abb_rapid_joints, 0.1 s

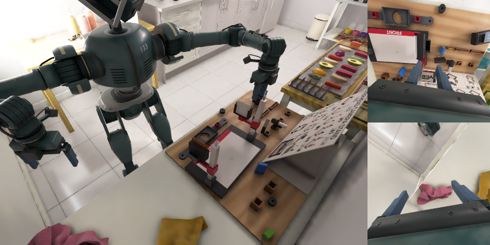R joints 120 82 -103 119 101 -102 67, 350 -371 1018, 1 0 -100, 50 87 0, 110. L joints 95 68 -79 92 92 -104 29, 457 406 1017, 1 -1 -100, -7 100 -1, 36. Torso joints 357. Base. Camera 854 -231 1544, -59 39 -71, 55 84 0
T_ROB_R: MoveAbsJ [119.9,82.1,-103.4,119.1,101.2,-102.0,67.4], vmax, fine, tool0;
T_ROB_R: g_MoveTo 110.0;
T_ROB_L: MoveAbsJ [94.6,68.1,-79.2,92.2,92.5,-104.3,28.6], vmax, fine, tool0;
T_ROB_L: g_MoveTo 36.3;
Set_torso [356.7];
Set_base [0.0,0.0,0.0];

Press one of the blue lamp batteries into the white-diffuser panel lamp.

T_ROB_R: MoveAbsJ [119.9,82.1,-103.5,119.0,101.1,-102.0,67.3], vmax, fine, tool0;
T_ROB_L: MoveAbsJ [90.5,72.5,-79.9,89.6,89.9,-100.3,19.1], vmax, fine, tool0;
